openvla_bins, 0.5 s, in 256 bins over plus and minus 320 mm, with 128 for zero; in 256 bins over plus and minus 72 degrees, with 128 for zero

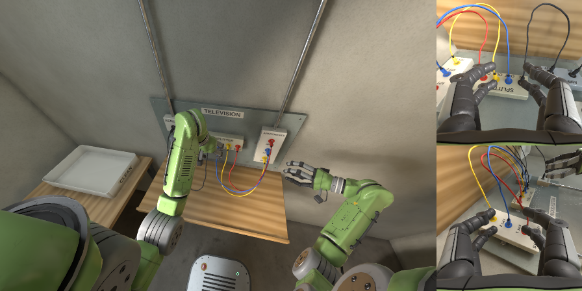R 308 114 632, -76 -18 63, -41 -62 -67, 45, tips 18 -31 147, 18 31 146, -18 31 147, -18 -31 146. L -31 32 646, 19 37 91, -97 -6 23, 45, tips 19 30 146, 18 -30 146, -18 -30 146, -18 31 147. Base. Head 9 48. Camera 829, 0 -67 -74

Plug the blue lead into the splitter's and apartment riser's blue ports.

128 128 128 128 128 128 91 128 128 128 128 128 128 128 128 128 128 128 128 128 128 128 128 128 128 91 128 128 128 128 128 128 128 128 128 128 128 128 128 128 128 128 128
